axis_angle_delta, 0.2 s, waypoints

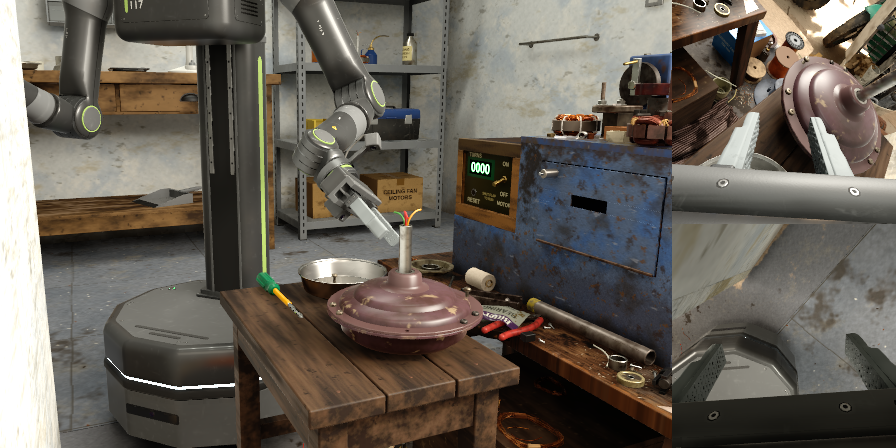R 424 -234 624, 0 0 -100, 0 -100 0, 110. L 321 540 564, 36 74 -56, 90 -13 42, 44. Camera 1218 816 778, -91 -36 -21, -37 93 0

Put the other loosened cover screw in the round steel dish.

right position: 0.0 0.0 0.0; rotation: 0.87 -0.48 -0.11 0.1
left position: 1.4 9.0 0.9; rotation: -0.88 0.06 0.47 31.1
